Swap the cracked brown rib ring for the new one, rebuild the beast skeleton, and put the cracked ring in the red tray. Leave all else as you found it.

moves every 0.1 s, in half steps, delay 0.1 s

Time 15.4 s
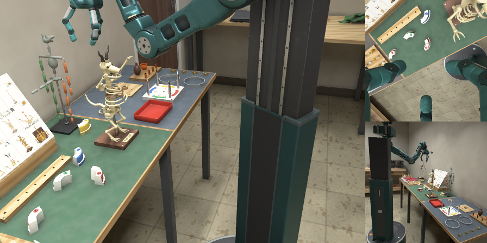C530 R419576535489599491599512502064t500459653i535520653m465520653e472578518

R502452599505532488500
R504452598505532488500
R504454598508532490500
R504456592508530490500
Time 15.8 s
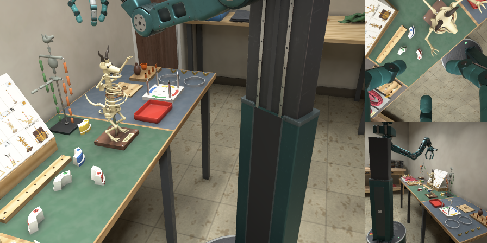C530 R420567553495600495598504482064t500459653i535520653m465520653e470563527

R505460579508526492500
R503470559507520494500
R502482537505512497500
R500492516504506499500
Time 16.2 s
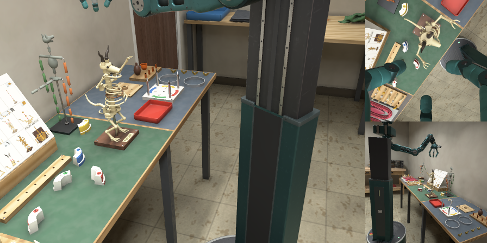C530 R421561567500600500594500467064t500459653i535520653m465520653e470552531

hold
hold
hold
hold
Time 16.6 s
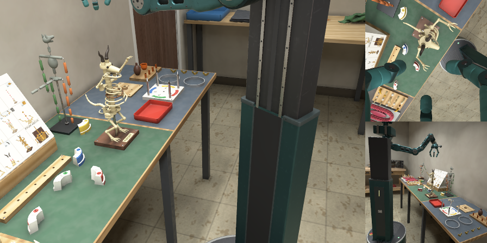C530 R421561567500600500594500466064t500459653i535520653m465520653e470552531

hold
R500502500
R500514500e500512500
R500530500e500528500
R500544500e500542500
R500548500e500546500
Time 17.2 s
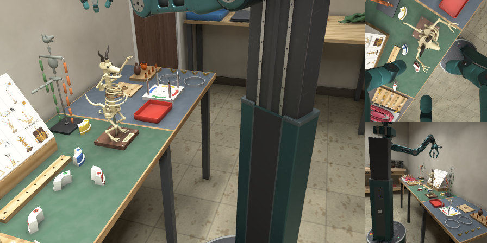C530 R421567567500600500594500466064t500459653i535520653m465520653e470557531

R500544500e500544500
R502542499e500542500
R502538499e500538500
R502534499e500534500
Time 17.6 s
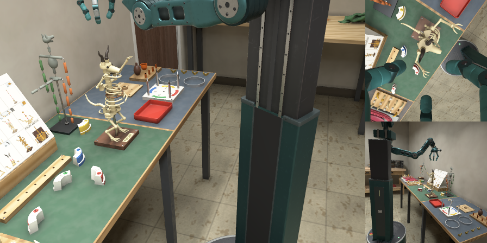C530 R421576567500600500594500466064t500459653i535520653m465520653e471567531

R500532500e498532501
R499538498e498538501
R499542498e500542500
R500538500e500538500
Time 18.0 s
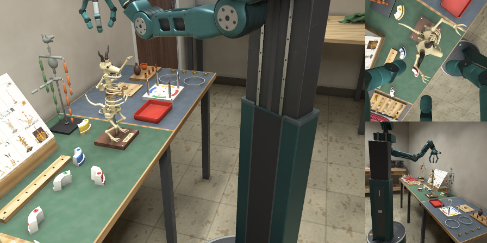C530 R421583567500600500594500466064t500459653i535520653m465520653e471574531

R500532500e498532501
R500522500e499524502
hold
hold
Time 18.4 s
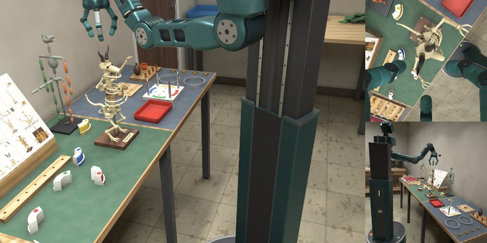C530 R421589567500600500594500466064t500459653i535520653m465520653e470580531

hold
hold
hold
R499514504
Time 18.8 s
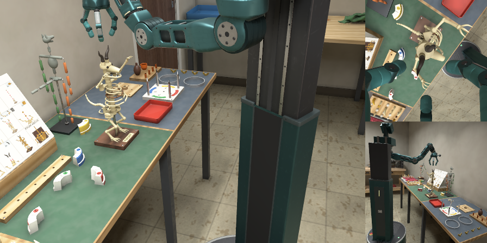C530 R421588567500600500594500466064t500459653i535520653m465520653e470579531

R496530509
R496550509
R498564507
R499570504
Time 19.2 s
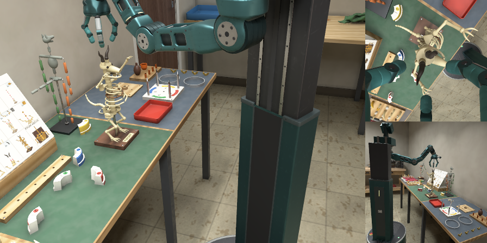C530 R420600569500600500594500467064t500459653i535520653m465520653e472586531

R500570500
R499570498
R499568498
R500556500
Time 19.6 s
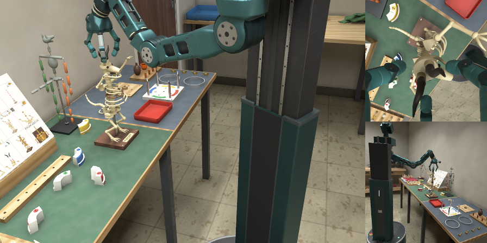C530 R420612569500600500594500466064t500459653i535520653m465520653e474596528

R500542500
R500522500
R502508499
hold
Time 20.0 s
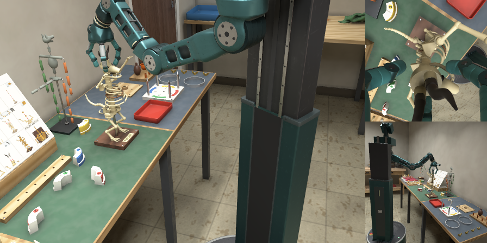C530 R420618569500600500594500466064t500459653i535520653m465520653e476600527

Rt500504500i497498500m503498500
Rt500506500i495497500m505497500
Rt500506500
Rt500506500i495497500m505497500
Rt500506500i495497500m505497500
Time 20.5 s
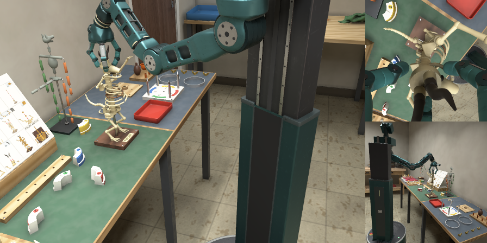C530 R420618569500600500594500466051t500466653i530517653m470517653e476600527

Rt500506500
Rt500506500i495497500m505497500
Rt500501500i495497500m501500500
Rt500502499i499499499m502499499
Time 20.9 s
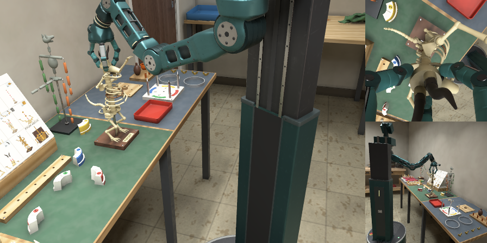C530 R420618569500600500594500466043t500470653i525515653m473516653e476600527

Rt500507497i493496497m508495497
Rt500512496i489493495m514492495
Rt500513495i487492494m515491494
Rt500513495i485492494m516491493
Rt500514495i484491493m517490492
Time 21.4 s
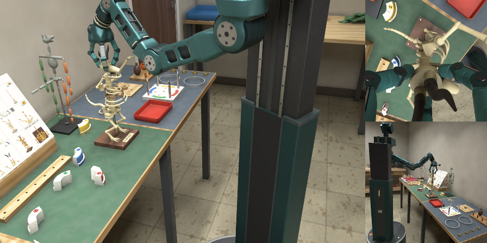C530 R420618569500600500594500466040t500472652i524514652m474515652e476600527

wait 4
R501498498
hold
hold
hold
R502492499
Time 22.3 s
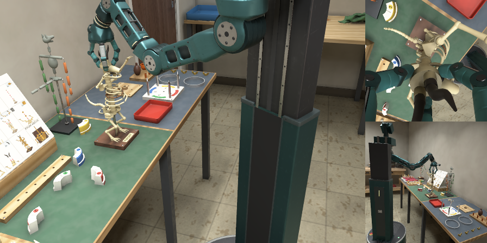C530 R420618569500600500594500466040t500472652i524514652m475515652e476600527

R502482499
R502468499
R500458494
R495446472499496498500
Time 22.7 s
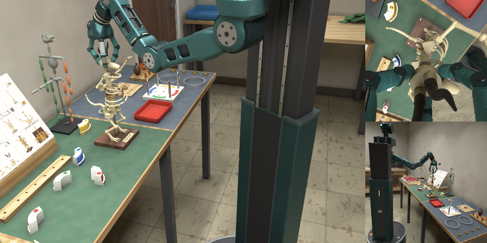C530 R420612569500600500594500466040t500472652i524514652m475515652e474597528

R490442447499490498500
R485450419499486498500
R482466401499484496500
R482484393499482496500
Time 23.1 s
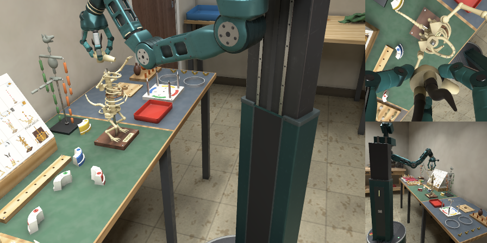C530 R417602551502600500597498477040t500472652i524514652m475515652e469594523

R484504395498478499500
R488530400498474501500
R494552408500474500500
R502568417500472500500
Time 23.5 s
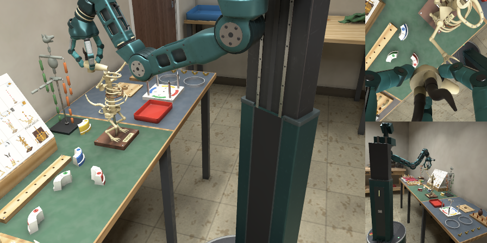C530 R414608533502600501600498492040t500472652i524514652m475515652e466602512

R508578423500470500500
R515584434499470498500
R519588439499472498500
R522592444499472498500
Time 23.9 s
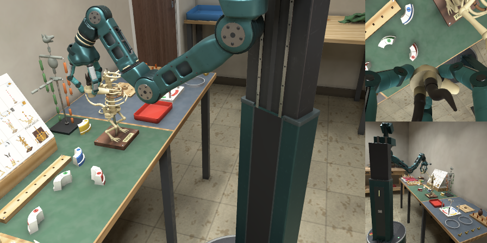C530 R418627516502600501599498516040t500472652i524514652m475515652e472617502

R523592446499470498500
R525592446499470498500
R525594448499472498500
R526594450499472498500
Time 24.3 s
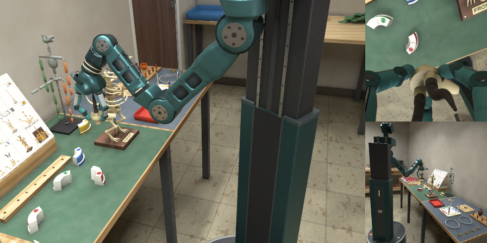C530 R422645507503600502594496534040t500472652i524514652m475515652e483630494

R526594452499472498500
R525594454499472498500
R523596454499472498500
R522598457500474500500
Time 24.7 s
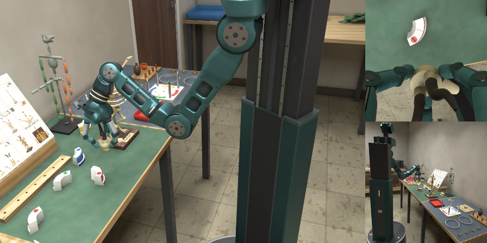C530 R428668495504600503583495555040t500472652i524514652m475515652e495639487

R520598459500476500500
R514594467499480498500
R508586475499484498500m517489493
R502564485500490500500m517489493
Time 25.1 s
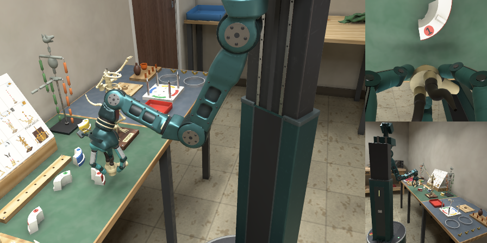C530 R430685490505600504576494565040t500472652i524514652m475515652e503643483

R498540494500494500500m517489493
R498518499m517489492
Rm517489492
Rm517489492
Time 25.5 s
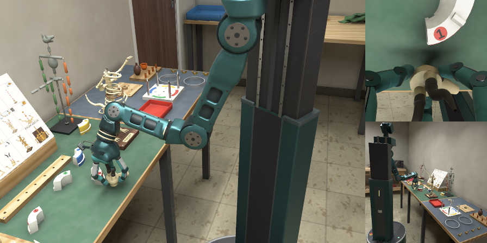C530 R430690489505600504574494567040t500472652i524514652m475515652e503643482

Rm517489493
R502500499m517489493
R501508502m517489493
R501516502501500502500m517489492
R501520502m517489492
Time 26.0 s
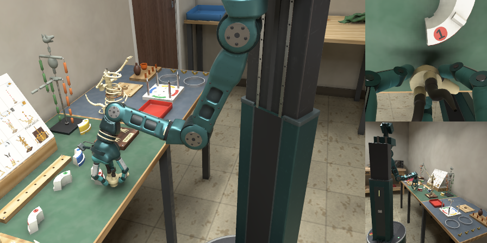C530 R430692489504600504574494567040t500472652i524514652m475515652e504643482

R500520500t500511496i488493495m513491494
R500512500t500504499i496498499m504497499
Rt500499500i501500500m499500500
Rt500499500
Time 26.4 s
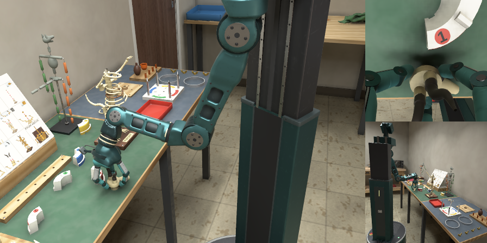C530 R430695489504600504574494567043t500471653i525515652m473515653e504644482

Rt500498500i501501500m499501500
Rt500498500i502501500m498501500
Rt500494500i505503500m495503500
Rt500491500i508505500m492504500
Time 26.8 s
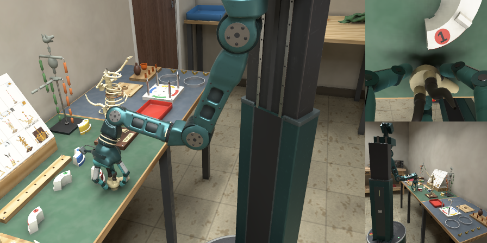C530 R430695489504600504574494567052t500466653i529517652m470518653e504644482

Rm494503500
hold
hold
hold
hold
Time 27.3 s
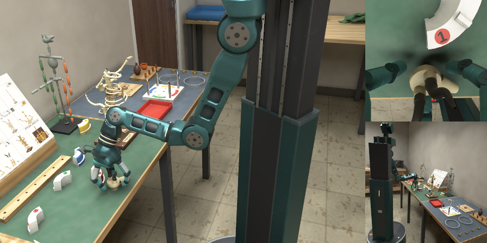C530 R430695489504600504574494567064t500460653i535520652m465520653e504644482

hold
R500488500
R500476500
R500458500
R500448500
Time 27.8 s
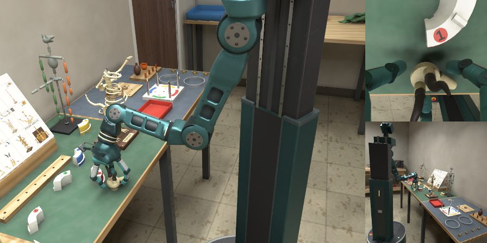C530 R430690489504600504574495567064t500460653i535520652m465520653e504643482

R500440500
R500440500
R500438500
R499438502t500504500i498499500m503498500
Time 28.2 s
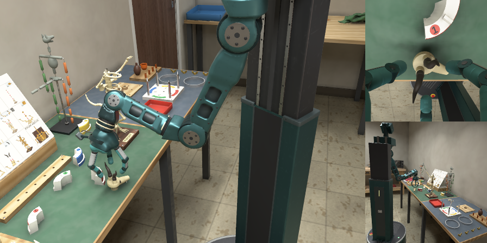C530 R430677489504600504574495567064t500460653i535520652m465520653e501642483

R492430515t500509500i493496500m508495500
R481422530498502501500t500513500i490494500m511494500
R471418545t500506500i490494500m510494500
R466418557t500505500i496497500m505497500
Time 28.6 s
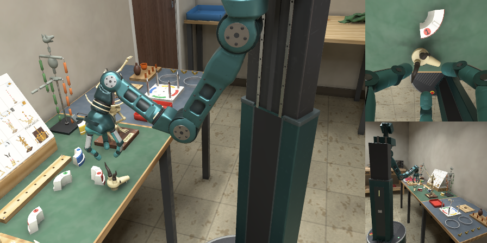C530 R426659496503600503575496566040t500472653i525514653m476514653e492637487

R462418566500502500500t500502499m502499499
R460422569t500507498i495497498m506497497
R461426571498502501500t500501500i498499500m501499500
R459426571498502501500
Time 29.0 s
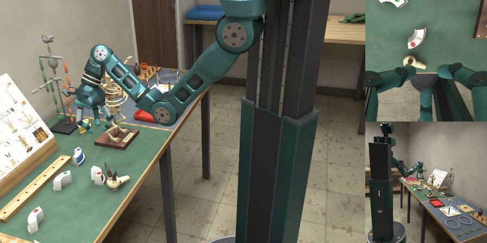C530 R417643511503600502576496565033t500476652i522513652m479512652e479626498

R460426573
R460428575500502500500
R462430574
R464430576499502502500
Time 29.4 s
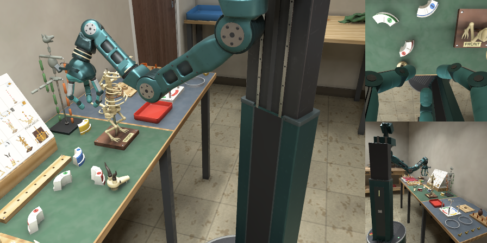C530 R410630524503600502576496565035t500474653i522513652m478513653e469609509

R468432581499502502500
R473434584
R487440589500502500500
R504452592
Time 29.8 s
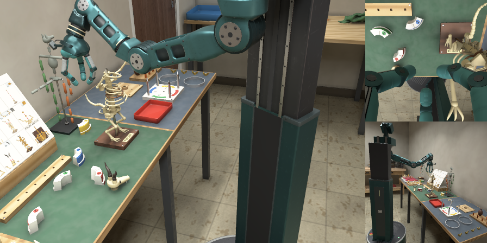C530 R405616542503600500577497564035t500474653i522513652m478513653e465589520

R530470596499500502500
R548486593499498504500
R558498584501498504500
R557504572501498504500
